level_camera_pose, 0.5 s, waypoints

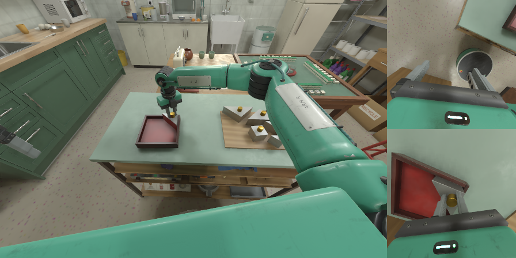R -114 477 510, -1 100 0, 83 1 56, 25. L -487 305 165, 0 100 0, 99 0 15, 110. Base. Camera 554, 0 76 65, 100 0 0
R471619377499600500583501556025 L378576291500600500599500515110 B500500500

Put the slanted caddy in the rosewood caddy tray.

R471618377499600500583501556036
